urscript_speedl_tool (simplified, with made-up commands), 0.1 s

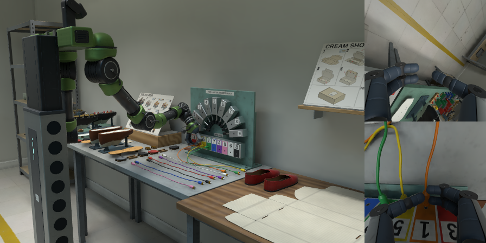R 74 493 1987, 14 99 4, -72 7 69, 3, tips 0 -9 126, 12 10 131, -12 12 131. L -915 424 2275, -40 88 26, -84 -46 29, 23, tips 0 20 130, 12 -19 130, -12 -19 130. Base. Camera 564, 0 17 99, 100 1 0

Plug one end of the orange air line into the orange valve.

right: speedl(in_tool([-0.031, -0.002, 0.007, 0.00, 0.00, 0.00]), a=5)
right: rq_move(255)
right: set_thumb([0.000, 0.000, 0.000])
right: set_index([0.000, 0.000, 0.000])
right: set_middle([0.000, 0.000, 0.000])
left: speedl(in_tool([0.000, 0.000, 0.000, 0.00, 0.00, 0.00]), a=5)
left: rq_move(208)
left: set_thumb([0.000, 0.000, 0.000])
left: set_index([0.000, 0.000, 0.000])
left: set_middle([0.000, 0.000, 0.000])
set_base([0.000, 0.000, 0.00])
